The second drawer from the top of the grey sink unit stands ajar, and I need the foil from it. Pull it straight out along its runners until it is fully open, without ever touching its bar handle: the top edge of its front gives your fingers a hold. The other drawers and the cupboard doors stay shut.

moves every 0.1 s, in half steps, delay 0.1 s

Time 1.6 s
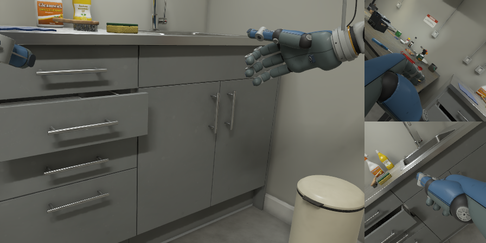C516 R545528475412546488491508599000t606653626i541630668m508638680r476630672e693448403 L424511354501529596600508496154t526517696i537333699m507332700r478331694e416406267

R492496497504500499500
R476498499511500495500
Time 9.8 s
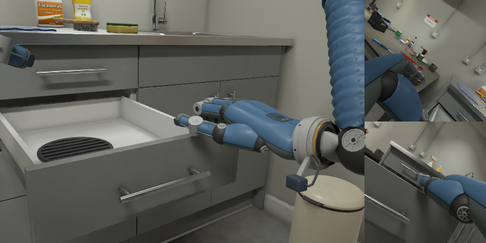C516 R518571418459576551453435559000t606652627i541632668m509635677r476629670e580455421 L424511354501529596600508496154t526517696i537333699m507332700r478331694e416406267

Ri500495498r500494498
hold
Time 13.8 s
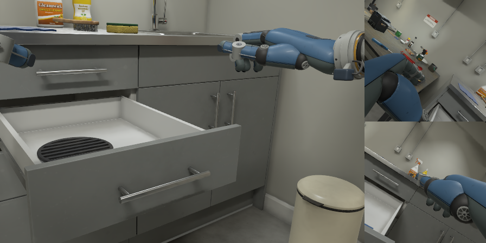C516 R539535442459575552453434559000t606652627i541629667m509635677r477626669e618411419 L424511354501529596600508496154t526517696i537333699m507332700r478331694e417406267

done
